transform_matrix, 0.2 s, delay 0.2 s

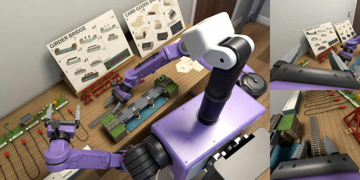R 484 189 20, -13 82 -56, 99 16 0, 54. L 428 382 283, 90 -43 -9, -43 -83 -36, 94. Base. Camera -116 315 964, 53 -25 -81, -54 -84 -9
right matrix: -0.087 0.987 -0.133 0.484 0.554 0.158 0.817 0.189 0.828 -0.003 -0.561 0.020; gripper: 0.054
left matrix: -0.077 -0.431 0.899 0.428 -0.365 -0.827 -0.428 0.382 0.928 -0.361 -0.093 0.283; gripper: 0.094
base: 0.000 0.000 0.000

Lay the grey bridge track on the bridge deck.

right matrix: -0.087 0.987 -0.132 0.484 0.562 0.158 0.812 0.190 0.823 -0.003 -0.568 0.018; gripper: 0.019
left matrix: -0.078 -0.431 0.899 0.428 -0.365 -0.827 -0.428 0.382 0.928 -0.361 -0.093 0.283
